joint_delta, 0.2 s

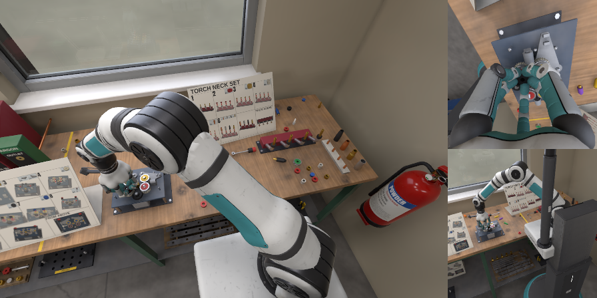R joints -48 43 88 0 48 116, 460 450 968, 0 0 -100, 37 -93 0, 18, tips 0 -17 146, 15 -8 146, 12 12 146, -6 16 146, -15 -6 146. Torso joints 763. Base. Camera 15 172 1701, 59 -14 -80, -23 -97 0

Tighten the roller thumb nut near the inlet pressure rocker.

R499498502496499556485t500519488i477519480m477482481r508470480l529499480 B500500500
